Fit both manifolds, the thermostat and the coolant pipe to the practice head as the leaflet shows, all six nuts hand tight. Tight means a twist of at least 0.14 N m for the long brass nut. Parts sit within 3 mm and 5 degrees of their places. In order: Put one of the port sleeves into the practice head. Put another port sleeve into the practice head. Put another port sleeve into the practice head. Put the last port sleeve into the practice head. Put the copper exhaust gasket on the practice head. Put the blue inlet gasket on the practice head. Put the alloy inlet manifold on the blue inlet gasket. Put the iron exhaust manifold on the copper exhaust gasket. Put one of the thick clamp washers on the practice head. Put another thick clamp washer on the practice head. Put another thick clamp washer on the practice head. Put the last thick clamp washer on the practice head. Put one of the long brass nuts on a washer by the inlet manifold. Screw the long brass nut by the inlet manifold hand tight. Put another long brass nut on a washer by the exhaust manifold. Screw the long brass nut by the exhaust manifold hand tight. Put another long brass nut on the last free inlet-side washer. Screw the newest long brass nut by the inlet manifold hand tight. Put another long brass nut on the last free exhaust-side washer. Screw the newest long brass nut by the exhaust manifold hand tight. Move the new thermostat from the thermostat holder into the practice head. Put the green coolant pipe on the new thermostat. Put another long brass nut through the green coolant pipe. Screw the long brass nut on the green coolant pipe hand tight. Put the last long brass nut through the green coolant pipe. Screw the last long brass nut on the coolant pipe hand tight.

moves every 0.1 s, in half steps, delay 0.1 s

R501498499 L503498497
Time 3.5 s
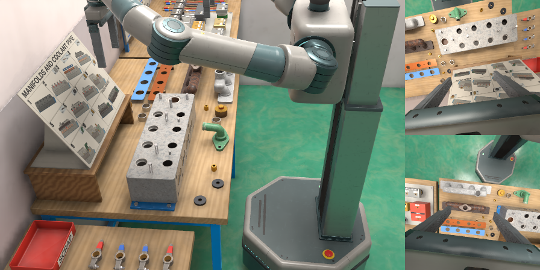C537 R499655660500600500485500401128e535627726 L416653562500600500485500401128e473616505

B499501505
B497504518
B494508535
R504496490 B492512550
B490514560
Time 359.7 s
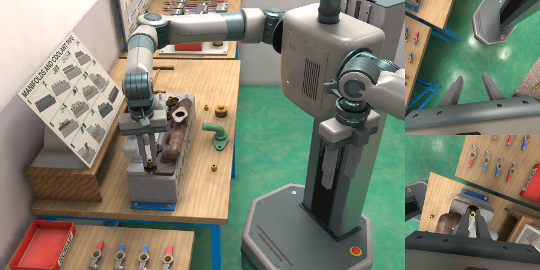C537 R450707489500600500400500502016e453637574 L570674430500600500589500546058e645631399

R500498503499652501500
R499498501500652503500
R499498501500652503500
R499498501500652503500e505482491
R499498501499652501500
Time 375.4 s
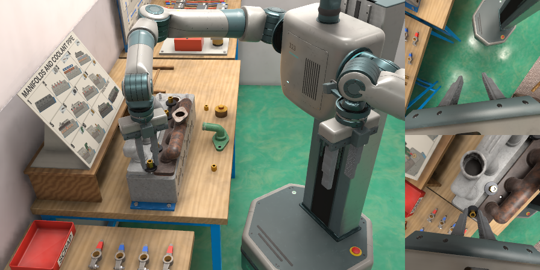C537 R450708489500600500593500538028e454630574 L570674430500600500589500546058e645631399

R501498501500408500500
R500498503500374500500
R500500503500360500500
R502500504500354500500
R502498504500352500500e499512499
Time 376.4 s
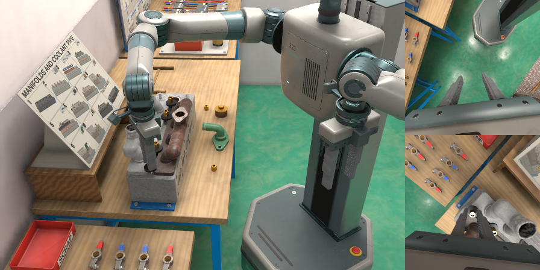C537 R450708489500600500445500583028e453635574 L570674430500600500589500546058e645631399

R500498503500352500500
R500498503500352500500
R502500504500352500500
R500498503500352500500
R501498501500352500500
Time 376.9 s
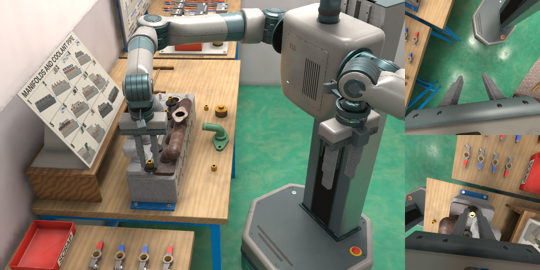C537 R450708489500600500400500493028e453638574 L570674430500600500589500546058e645631399

R501498501500354500500e501506493
R503498503501354499500
R502498504501352499500
R500498503501352499500
R500498503500352500500
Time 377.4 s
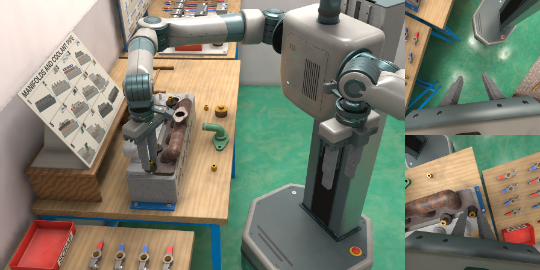C537 R450708489500600500456500410028e453640574 L570674430500600500589500546058e645631399

R500498503500352500500
R500498503500352500500
R500498503501352499500
R501498501501352499500
R501498501500360500472e501500496
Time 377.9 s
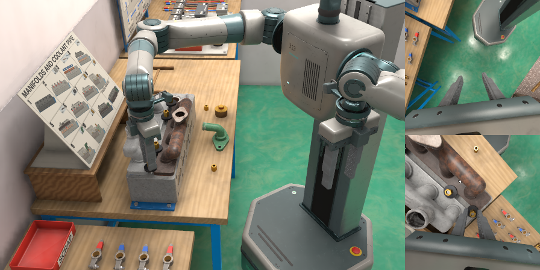C537 R450708489500600500556500417028e453642575 L570674430500600500589500546058e645631399

R503498503500398500500
R502498504
hold
R502498504500502500500
R502498504500546500500
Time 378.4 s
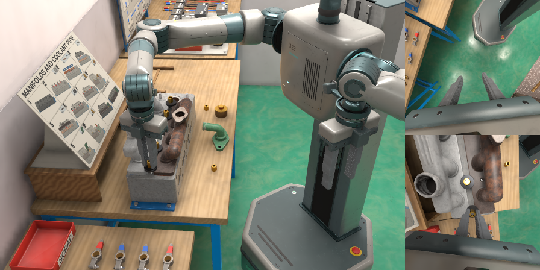C537 R450708489500600500591500459017e453642574 L570674430500600500589500546058e645631399

R502498504500594500500
R502498504500630500500
R502498504500646500500
R502498504500650500500
R502498504499652501500
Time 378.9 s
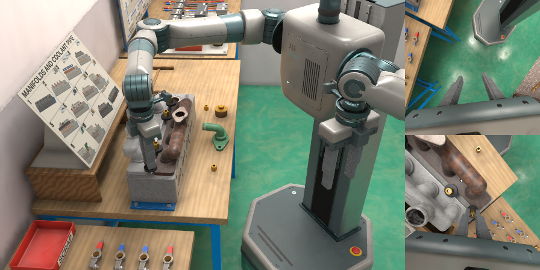C537 R450708489500600500542500409017e453641574 L569674430500600500589500546058e645631399

R503498503499654501500
R503498503499654501500
R501498501500654500500
R501498501500652500500e503492494
R501498501500652500500
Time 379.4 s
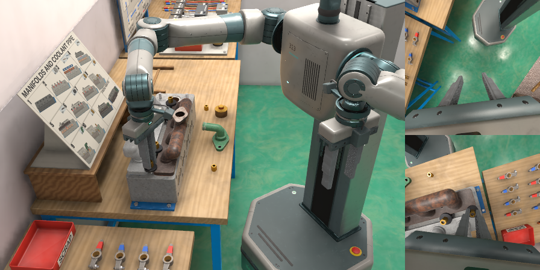C537 R450708489500600500439500421017e453640575 L569674430500600500589500546058e645631399

R501498501500652500500
R501498501499652501500
R501498501499650501500
R501498501499650501500e503486497
R500498500499652501500
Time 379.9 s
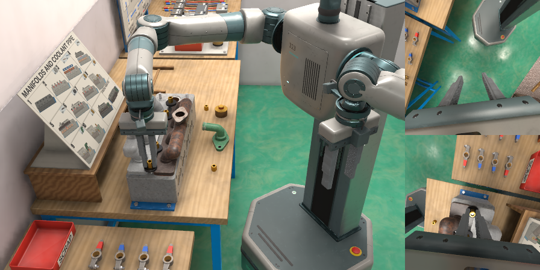C537 R450708489500600500401500516017e453639575 L569674430500600500589500546058e645631399

R499498501499652501500
R499498501500652503500
R499498501500652503500
R499498501500652503500
R499498501499652501500
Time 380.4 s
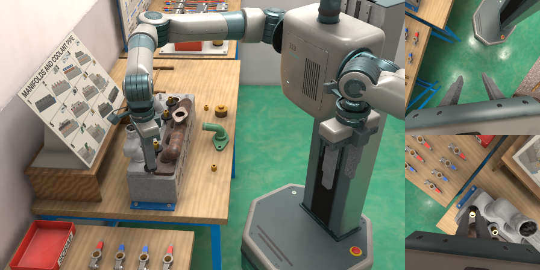C537 R450708489500600500467500594017e453636574 L570674430500600500589500546058e645631399

R500498503500652500500e504484496
R503498503500652500500
R501498501500644500500
R501498501500604500500
R500498503500560500500
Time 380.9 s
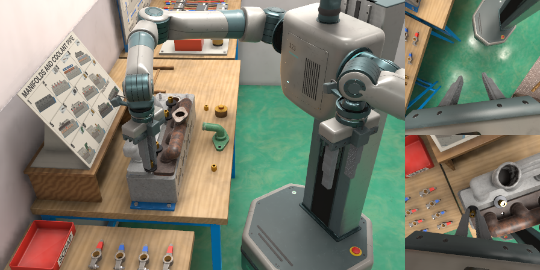C537 R450708489500600500565500576017e454633574 L570674430500600500589500546058e645631399

hold
hold
hold
hold
R500498503500502500515
R500498503500500500511
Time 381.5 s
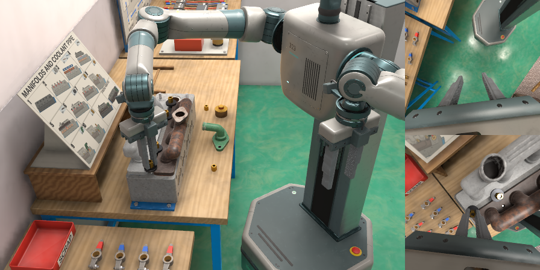C537 R450708489500600500577500564017e454632574 L570674430500600500589500546058e645631399

hold
R501498501500500500500
R501486501
R500466503
R500434503
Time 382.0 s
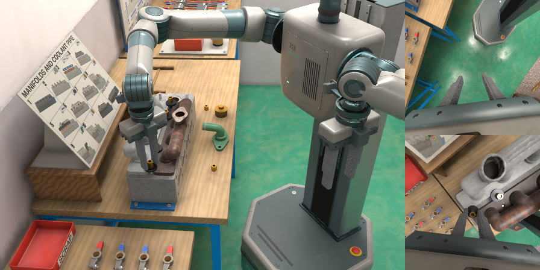C537 R450708489500600500577500564028e454632574 L570674430500600500589500546058e645631399

R502406504
R503392503
R503396503
R503416503
R500440503
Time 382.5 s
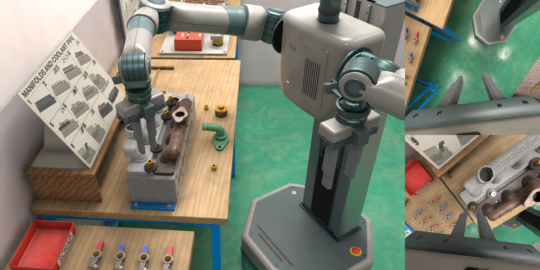C537 R450691489500600500577500564028e456623574 L570674430500600500589500546058e645631399

R502466504
R500482503
hold
hold
hold
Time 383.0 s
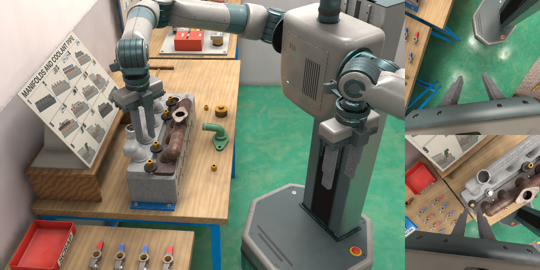C537 R450683489500600500577500564028e457619574 L570674430500600500589500546058e645631399

hold
B496501497
B485505488
B470511475
B458516466
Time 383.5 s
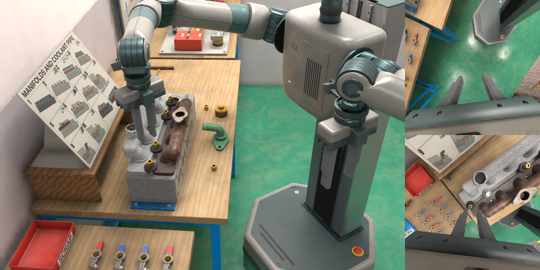C537 R451684493501600501579499562028e460619577 L569674431500600500590500544058e645631399

B452518461
B453518462
B460515467
B472510476
B487504489
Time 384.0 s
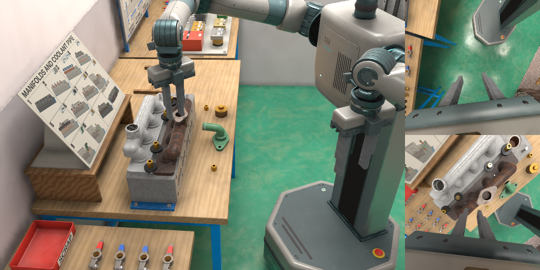C537 R471682517500600500586500551028e489619598 L580674439499600500595501532058e648631397

hold
hold
hold
hold
hold
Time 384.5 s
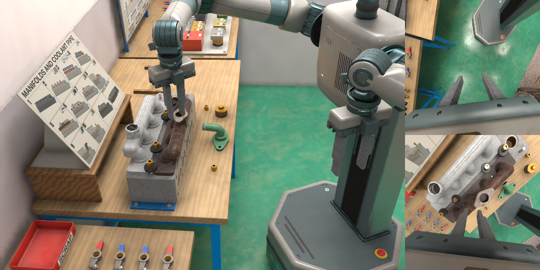C537 R471683518500600500587500550028e493619601 L579674439500600500595500531058e648631396

hold
hold
hold
hold
hold
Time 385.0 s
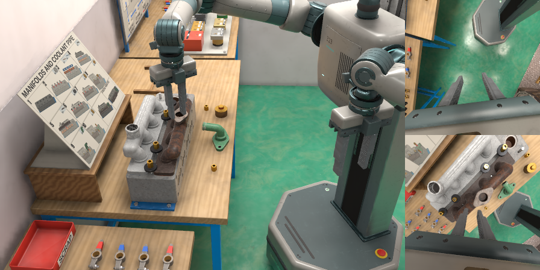C537 R471683518500600500587500550028e493619601 L579674439500600500595500531058e648631397

R506470511
R511450526500498500500
R527462565500490500500
R543496604500480500500
R554528633499472499500
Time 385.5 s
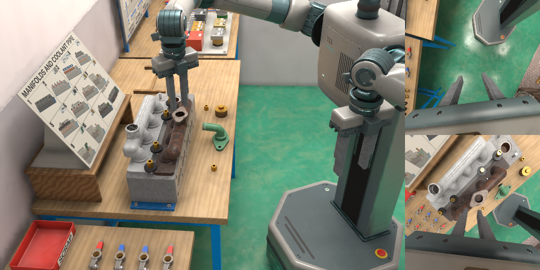C537 R474678524500600501585500553028e493616604 L579674439500600500595500531058e648631397

R558544647499466499518
R561550650499464499500
R563552650501462499500
R565552649501462499500
R563554650501460499500
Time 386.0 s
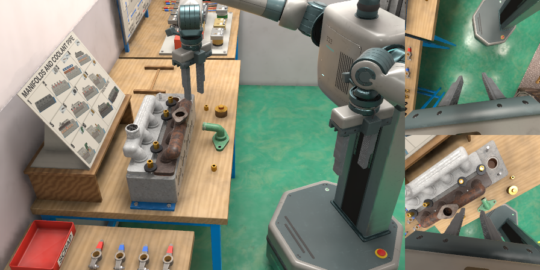C537 R485687553499600499570501571046e493621635 L579674439500600500595500531058e648631396

R563554650501460499500
R564554653503462497500e552546645
R562554651501462499500e565542643
R563556650501462499500
R562564643501462499500
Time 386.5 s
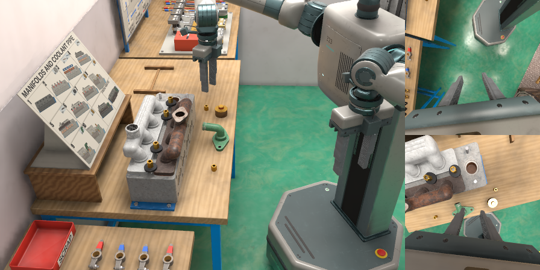C537 R497698583499600499548501588046e502630665 L579674439500600500595500531058e648631396

R557576630501466499500
R541600594501474499500
R525616555501484499500
R512606525
R506582511
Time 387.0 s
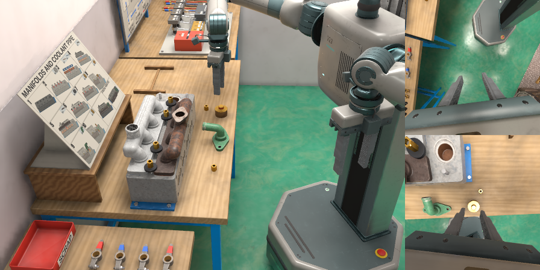C537 R506717604500600499530501595046e517642688 L579674440500600500595500531058e648631396

R504548504
Re499506499
hold
hold
hold
